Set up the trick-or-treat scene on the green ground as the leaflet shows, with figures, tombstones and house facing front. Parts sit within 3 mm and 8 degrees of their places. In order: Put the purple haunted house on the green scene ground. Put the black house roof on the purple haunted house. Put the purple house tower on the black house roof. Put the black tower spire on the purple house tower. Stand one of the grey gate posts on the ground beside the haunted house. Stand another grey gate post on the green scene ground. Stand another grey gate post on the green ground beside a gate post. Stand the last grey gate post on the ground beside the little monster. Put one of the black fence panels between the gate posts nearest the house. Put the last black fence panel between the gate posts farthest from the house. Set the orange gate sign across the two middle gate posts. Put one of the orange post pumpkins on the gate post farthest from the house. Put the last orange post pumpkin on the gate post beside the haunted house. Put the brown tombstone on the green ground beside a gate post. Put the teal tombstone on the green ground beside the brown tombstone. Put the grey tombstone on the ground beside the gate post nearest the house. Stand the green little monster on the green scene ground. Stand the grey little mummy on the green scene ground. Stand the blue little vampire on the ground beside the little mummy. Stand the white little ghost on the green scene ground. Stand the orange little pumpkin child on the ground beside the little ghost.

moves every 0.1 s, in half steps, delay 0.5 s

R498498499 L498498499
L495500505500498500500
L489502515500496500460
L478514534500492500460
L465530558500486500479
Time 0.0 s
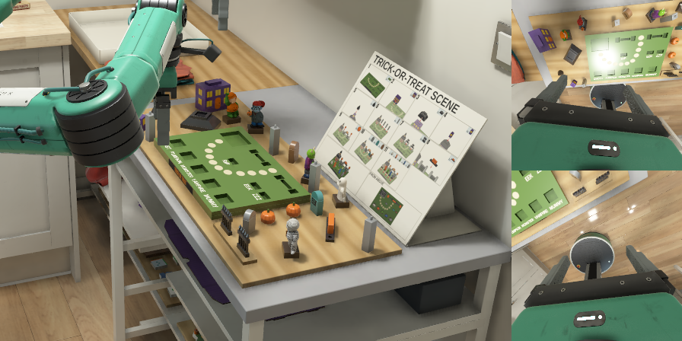C527 R467663605500600500515500401110e452619514 L489645722501600500515500401110e405604762

L454548581500482500500
L445564596500478500500e434538551
L442574601500476500500
L442576601500476500500
L441578603500476502500
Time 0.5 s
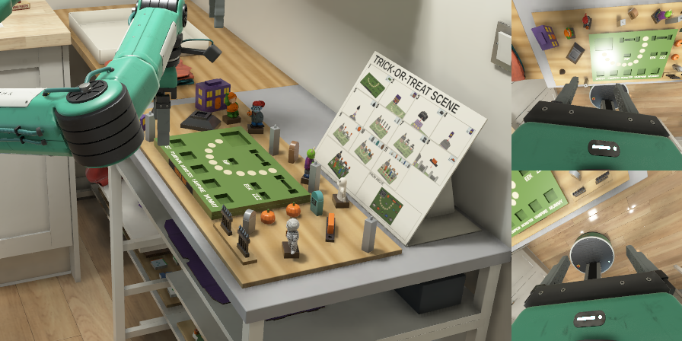C527 R467663604500600500515500401110e452619514 L486648727501600500520500402068e402605764

L443578603500474500500e432546533
L447578593502476500500e438540525
L452576580502480500500e447536519
L463572559500486500500
L478564538500490500500
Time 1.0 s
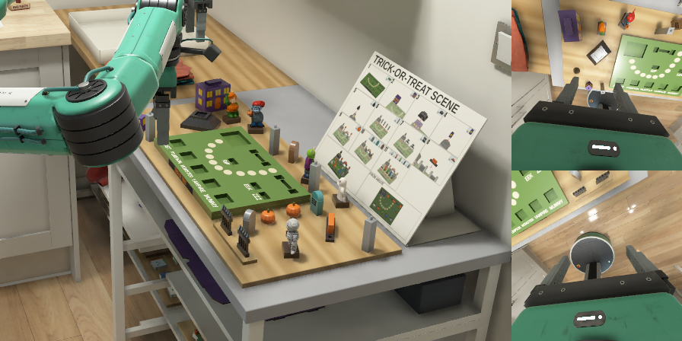C527 R466662605500600500515500401110e452619514 L472666753501600500539500408068e384617778

L488550519
L495532505
L498514499
hold
L497498497
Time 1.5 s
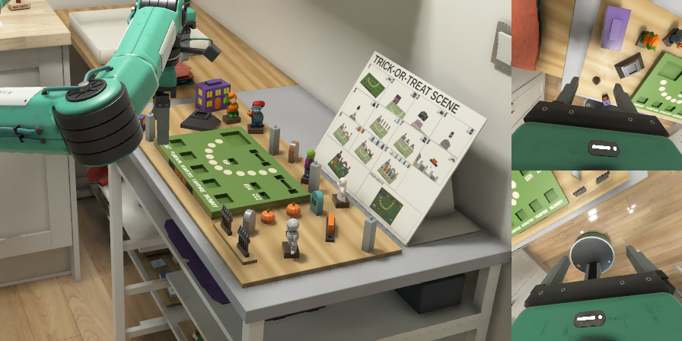C527 R466662605500600500515500401110e452619514 L460687775501600500555499417068e368628785

hold
hold
hold
L500496498
L499494496
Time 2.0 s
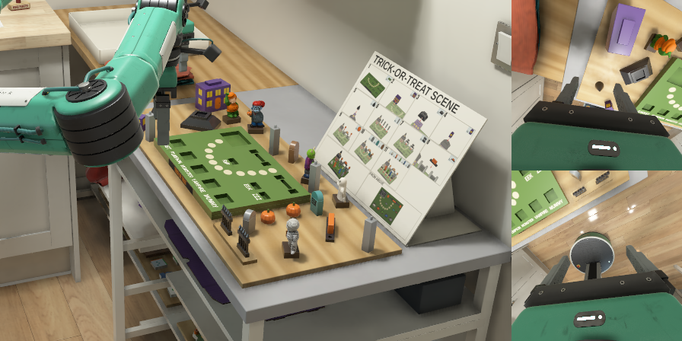C527 R467663605500600500515500401110e452619514 L459694777500600500556500417068e367630785

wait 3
B504500500
B515500500
B529501500
L506502499 B540501500
B545502500
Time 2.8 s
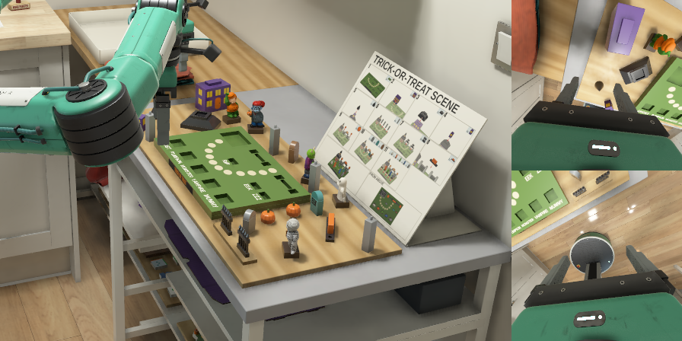C527 R467663605500600500515500401110e452619514 L459693776501600500556500417068e366630785

B543501500
B535501499
B521500499
hold
hold
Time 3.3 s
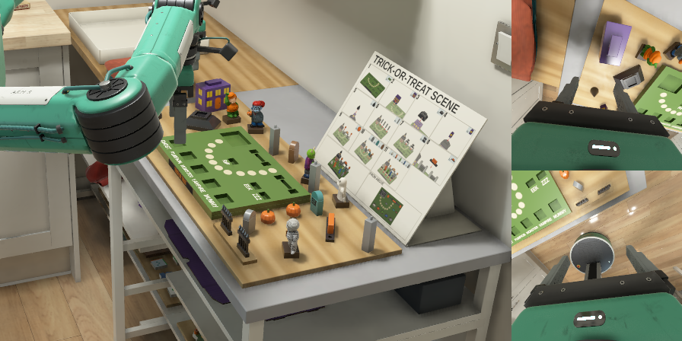C527 R477662607500600500515500401110e463619516 L470693778501600500556500417068e377630787

hold
hold
hold
hold
hold
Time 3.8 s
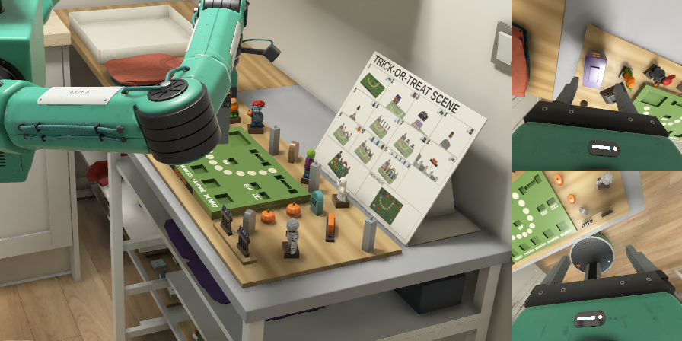C527 R492663609499600500515500401110e477619518 L485694781500600500556500417068e391631790

hold
R508498498500504500500 L497500503
R526500498500508500460 L498508507502498500500
R549500498500516500460 L497524505
R569500497500524500460 L496534501
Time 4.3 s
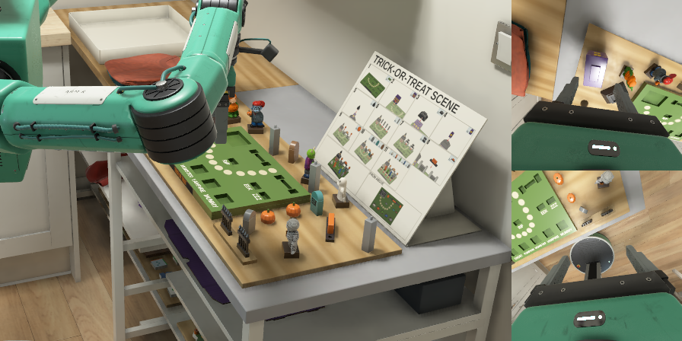C527 R492663609500600500515500401110e477619518 L485694781500600500556500417068e392630790

R590504496500532500460 L498532499
R604512497500538498474e514504525 L498524499
R613528497501540498500e518508533 L498512499
R613542497501540498500
R613560497500538498500
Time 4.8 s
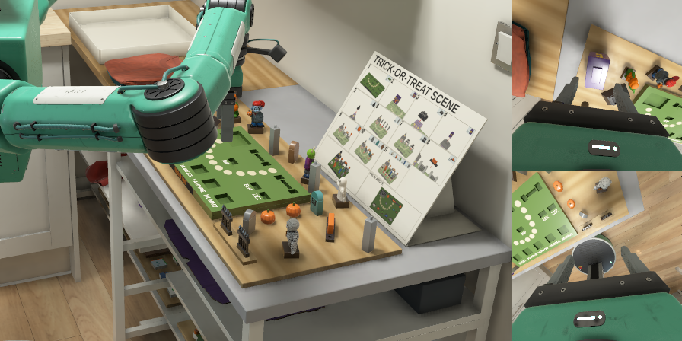C527 R497663609500600500508500400081e478619519 L484696782501600501557500418068e392631790

R614572497500540498500
R614576497501540498500
R613576497501540498500
R607578499500538498500
R598576498500534498500
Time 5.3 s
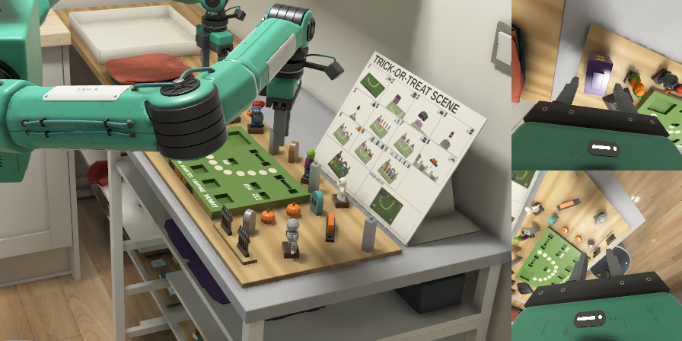C527 R525668608499600500475500403036e482622526 L484702782501600501557500418068e392633790

R580570499500526498500
R557560498501520496500
R531542499501512496500
R510524498
R500510498
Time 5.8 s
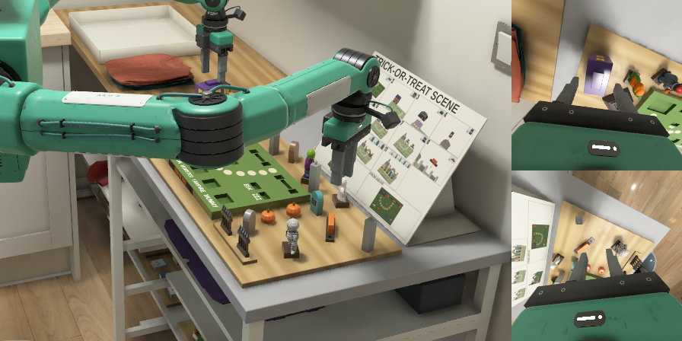C527 R555688608499600500443499418036e490633542 L484702782501600501557500418068e392633790

hold
R500498498500500500500 L500498498
hold
hold
hold
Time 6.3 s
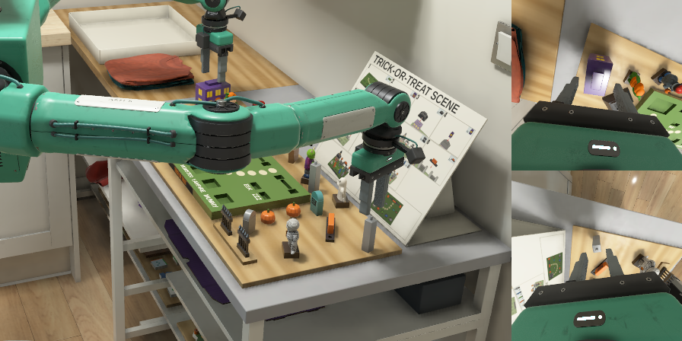C527 R568702607500600500430500428036e492640553 L484702782501600501557500418068e392633790

hold
R497496497
R495494495
hold
R497498497
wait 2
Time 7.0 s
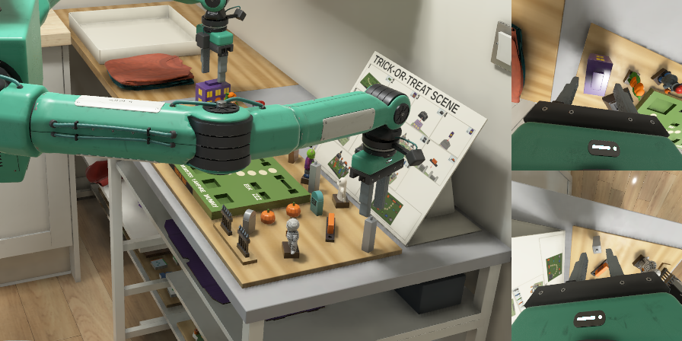C527 R568703607500600500431500428036e492641553 L484702782501600501557500418068e392633790

L497500497
R498498499 L497504497
L498514499
L498526499
L498538499
L500542498
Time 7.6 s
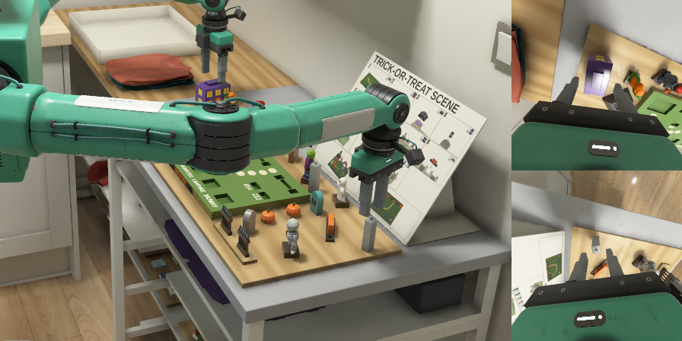C527 R568702607500600500431500428036e492640552 L484702782501600501557500418068e392633790

L498534499
L497520497
L497508497
L500502498
Le512492497
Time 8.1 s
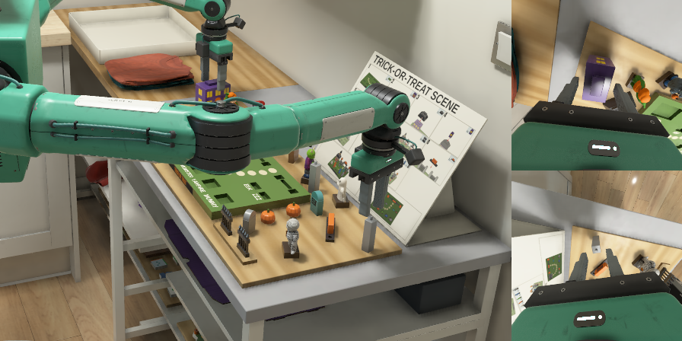C527 R568702607500600500431500428036e492640552 L484709782501600501557500418068e393634790

hold
hold
L497496497500500500460
L497496497500500500460
L500496498500500500460
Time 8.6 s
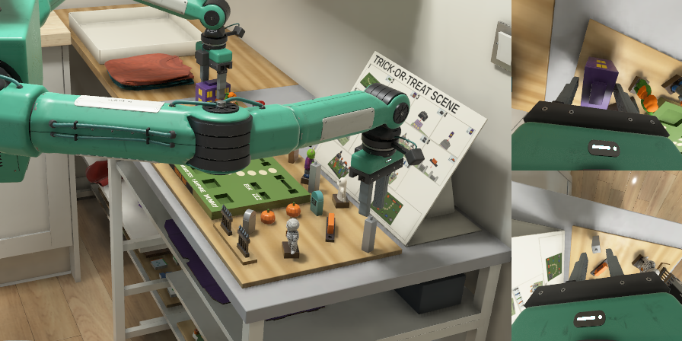C527 R568702607500600500431500428036e492640552 L484714782501600501557500418068e394635790

L500498498500500500490
L500498498500500500490
L498498499500500500490
hold
hold
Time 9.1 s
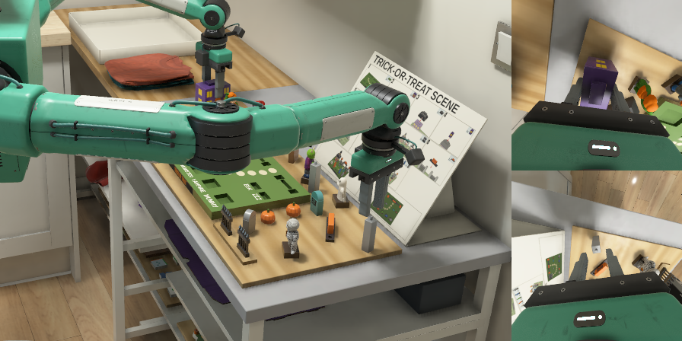C527 R568702607500600500431500428036e492640552 L484713782501600501557500418050e394634790

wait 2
L498482499
L500464498
L499436496
L498414492500504500500
L503404479500516500500
L511410460500532500500e519470493
L520434431500556500500
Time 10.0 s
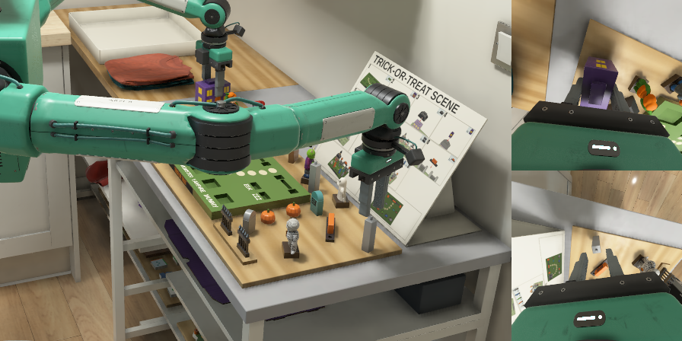C527 R568702607500600500431500428036e492640552 L484712782500600501557500418050e394634790

L524460406500578502500
L527482390500590502500
L530494386500594500500e563482480
L530502386500596500500e570478475
L528508386498596500500e573484472
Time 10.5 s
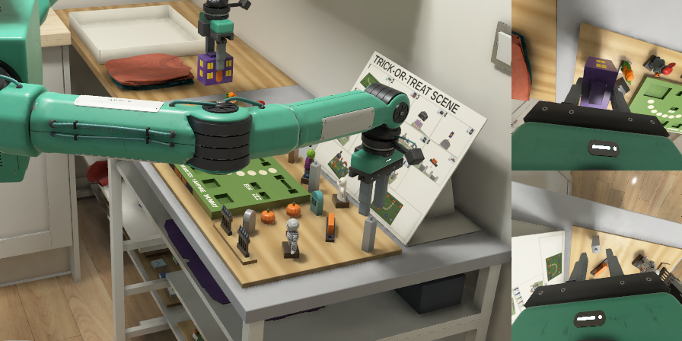C527 R568702607500600500431500428036e492640552 L486691776501600500542500409050e392630790

L528526386498594500500e579496468
L529546390500592500500e584504463
L524562406500580500500e576514465
L517564428500562500500e561520471
L508548457498536499500e538516480
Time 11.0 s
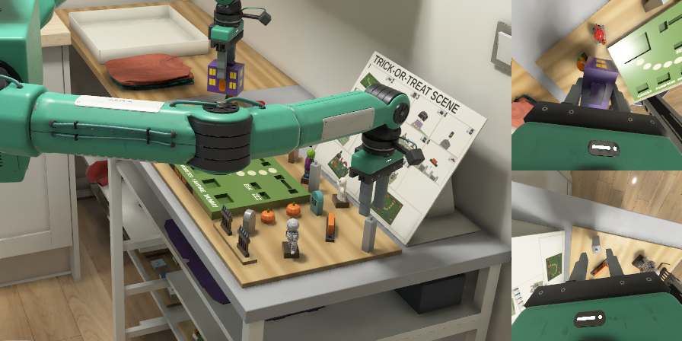C527 R568702607500600500431500428036e492640552 L494688748500600501460501408050e407625785

L502530481498516499500e522512488
L499512494e509508496
Le507506496
hold
hold
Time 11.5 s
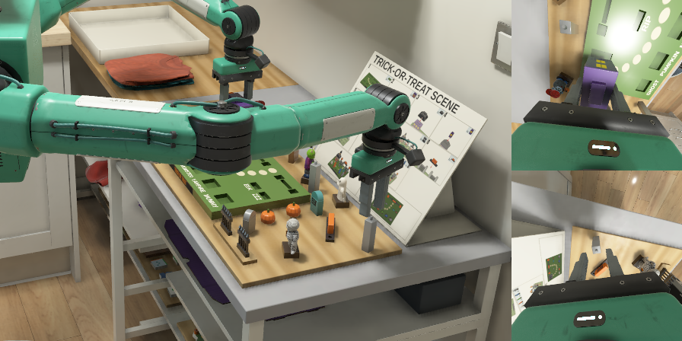C527 R568702607500600500431500428036e492640552 L500702723500600501410500456050e425626777

hold
L500500500501500498500
L500504502
L498506500500500498500
L498506499
L498506499
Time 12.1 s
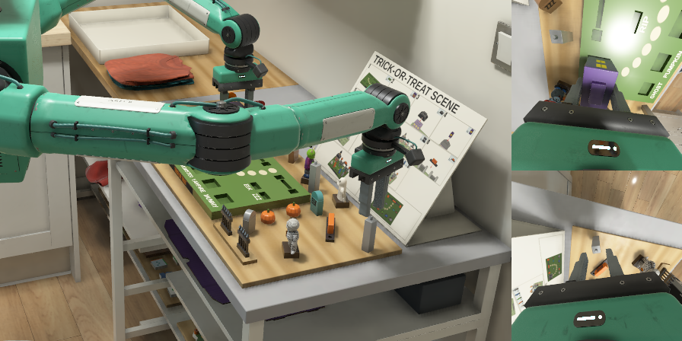C527 R568702607500600500431500428036e492640552 L501705722500600500408501460050e427628776

L498506499
L500506498
L500506498
L498506499
L498506499
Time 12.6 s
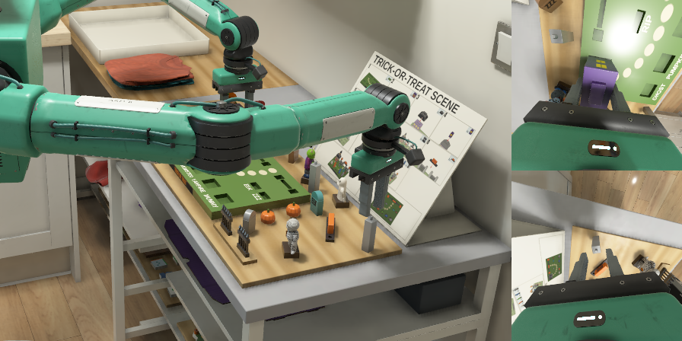C527 R568702607500600500431500428036e492640552 L501707722502600500409502460050e427628776

hold
L498500499500500500510
hold
L498498499
hold
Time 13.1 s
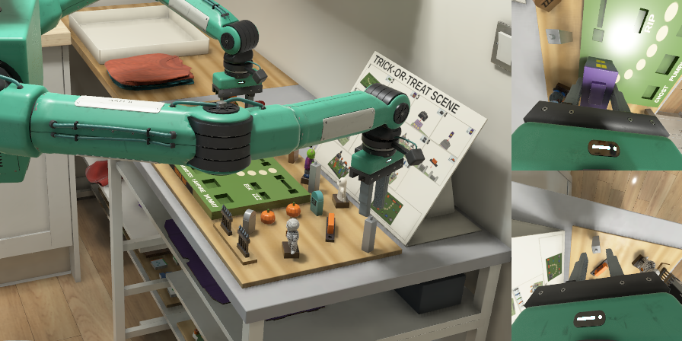C527 R568702607500600500431500428036e492640552 L501709722502600500408502460050e428629776

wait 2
L500484498
L500468498
L498454499
L494452501500498500516
L486464512500488500500
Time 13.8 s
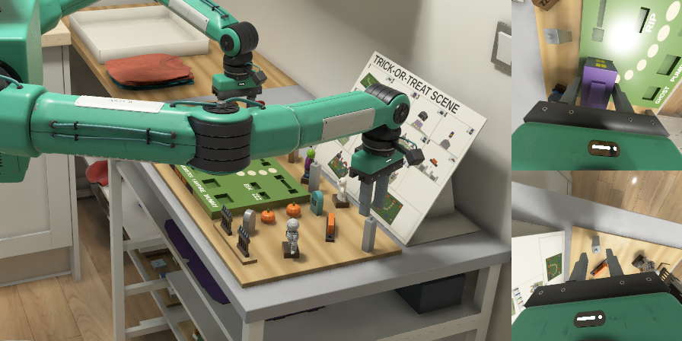C527 R568702607500600500431500428036e492640552 L501710722502600500408502460060e428630776

L476484527500474500500e476492512
L457496552500454500500e449498527
L441498572500438500500e429508536
L428510586500426500500e413520540
L427522588500422500500e408526537
